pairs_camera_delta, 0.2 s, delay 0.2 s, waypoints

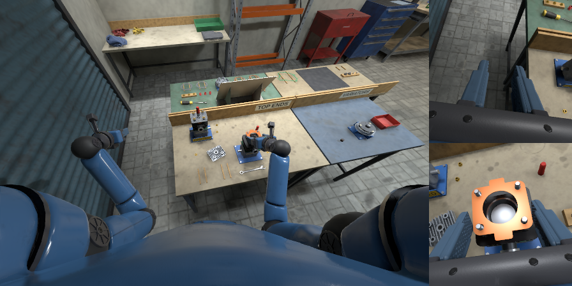R 233 -29 798, -16 -24 96, 98 -16 12, 82. L -438 -52 672, -12 -30 95, 99 -13 9, 34. Base. Head 0 56. Camera 852, 0 -56 -83

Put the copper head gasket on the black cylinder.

R: position x=+0 y=+15 z=+22 rotation rx=-0.2 ry=+0.5 rz=-0.3 grip=-2 | L: position x=+0 y=+0 z=+0 rotation rx=+0.0 ry=-0.1 rz=+0.1 | base forward=+0 left=+0 turn_left=+0.0 | head pan=-0.1 tilt=+0.0
